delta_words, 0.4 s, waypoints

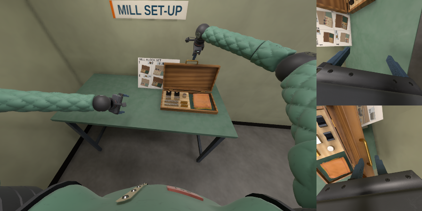R 297 373 895, 5 92 40, 11 -40 91, 33. L -237 547 514, 28 71 65, -28 71 -65, 108. Base. Head 3 47. Camera 1586, 0 74 67, 100 0 0

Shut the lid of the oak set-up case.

R right 1 down 46 away 18 tipaway 0 close 3 L away 1 B500500500 E501499
